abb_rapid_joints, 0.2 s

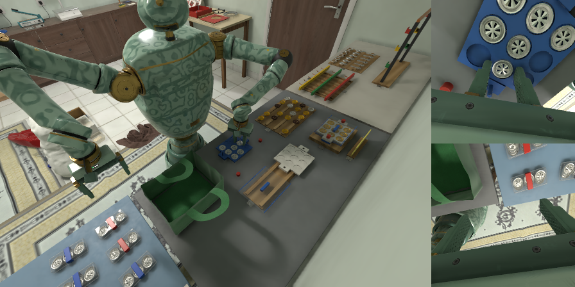R joints 22 132 -30 127 138 -67 30, 310 -456 215, 0 0 -100, 0 -100 0, 110. L joints 95 30 -115 121 95 -82 48, 363 107 14, 0 0 -100, -94 -34 0, 37. Torso joints 291. Base. Camera 811 -423 741, -53 44 -73, 68 73 -6
T_ROB_R: MoveAbsJ [21.8,132.4,-30.5,127.1,138.1,-67.2,30.2], vmax, fine, tool0;
T_ROB_R: g_MoveTo 110.0;
T_ROB_L: MoveAbsJ [94.8,30.0,-114.8,121.1,95.3,-82.0,48.4], vmax, fine, tool0;
T_ROB_L: g_MoveTo 36.7;
Set_torso [290.8];
Set_base [0.0,0.0,0.0];

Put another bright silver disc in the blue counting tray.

T_ROB_L: MoveAbsJ [94.8,30.3,-114.8,121.2,95.3,-82.0,48.2], vmax, fine, tool0;
T_ROB_L: g_MoveTo 47.8;
